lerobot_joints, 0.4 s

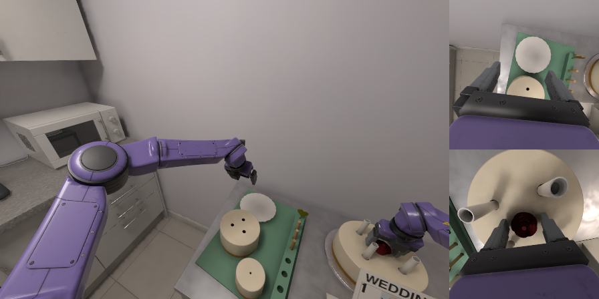R joints 105 51 55 71 82 74 9, 621 -414 125, 17 -4 -99, -23 -97 0, 66. L joints 121 25 55 81 86 60 24, 669 118 274, 49 -10 -87, -20 -98 0, 94. Torso joints 759. Base. Camera 136 28 720, 82 27 -50, 31 -95 0
{"right_j1.pos": 104.9, "right_j2.pos": 50.9, "right_j3.pos": 54.6, "right_j4.pos": 70.9, "right_j5.pos": 81.6, "right_j6.pos": 73.6, "right_j7.pos": 9.1, "right_grip.pos": 71, "left_j1.pos": 121.3, "left_j2.pos": 25.1, "left_j3.pos": 54.6, "left_j4.pos": 81.4, "left_j5.pos": 86.3, "left_j6.pos": 60.3, "left_j7.pos": 24.3, "left_grip.pos": 100, "t1.pos": 759.3, "forward.pos": 0.0, "left.pos": 0.0, "turn_left.pos": 0.0}

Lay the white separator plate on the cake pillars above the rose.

{"right_j1.pos": 108.5, "right_j2.pos": 51.4, "right_j3.pos": 54.2, "right_j4.pos": 72.1, "right_j5.pos": 81.0, "right_j6.pos": 77.2, "right_j7.pos": 8.0, "right_grip.pos": 70, "left_j1.pos": 121.3, "left_j2.pos": 25.2, "left_j3.pos": 54.6, "left_j4.pos": 81.6, "left_j5.pos": 86.3, "left_j6.pos": 60.3, "left_j7.pos": 24.4, "left_grip.pos": 100, "t1.pos": 759.4, "forward.pos": -0.1, "left.pos": 0.0, "turn_left.pos": 0.0}
